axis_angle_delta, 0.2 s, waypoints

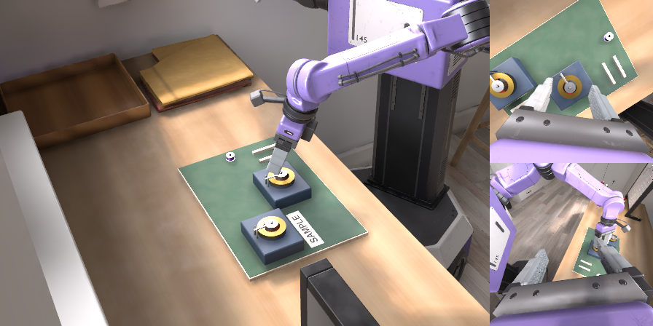R 385 -154 343, 18 84 -51, 95 -2 30, 94. L 619 21 105, 11 -31 -94, -94 -34 0, 70. Camera 1571 716 1025, -60 -50 -62, -60 80 -6

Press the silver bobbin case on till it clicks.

right position: -0.1 0.0 0.0; rotation: 0.01 -0.94 -0.34 0.1
left position: -1.3 1.7 4.8; gripper: 8.3
